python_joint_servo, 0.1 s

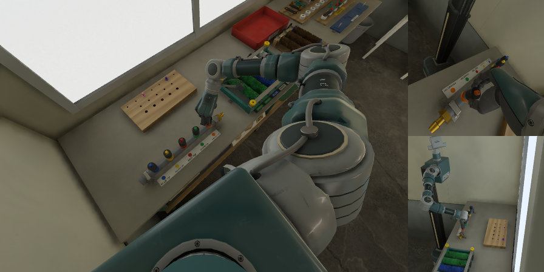R joints 52 63 -81 88 111 -71 -108, 397 -266 108, 1 0 -100, -51 86 -1, 24, tips 15 27 124, 24 67 125, 6 66 125, -9 41 58, -21 40 52. Torso joints 905. Base. Head -34 66. Camera 103 -40 753, 33 -23 -91, -57 -82 0
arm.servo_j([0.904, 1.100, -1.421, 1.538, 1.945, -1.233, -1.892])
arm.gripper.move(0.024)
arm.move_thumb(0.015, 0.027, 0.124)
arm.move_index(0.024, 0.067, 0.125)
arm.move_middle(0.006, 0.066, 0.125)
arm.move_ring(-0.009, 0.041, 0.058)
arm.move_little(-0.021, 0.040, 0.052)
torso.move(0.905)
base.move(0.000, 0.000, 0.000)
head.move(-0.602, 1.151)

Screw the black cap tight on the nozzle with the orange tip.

arm.servo_j([0.826, 1.225, -1.402, 1.662, 1.990, -0.908, -1.572])
arm.gripper.move(0.010)
arm.move_thumb(0.016, 0.043, 0.120)
arm.move_index(0.023, 0.060, 0.123)
arm.move_middle(0.006, 0.059, 0.122)
arm.move_ring(-0.010, 0.042, 0.057)
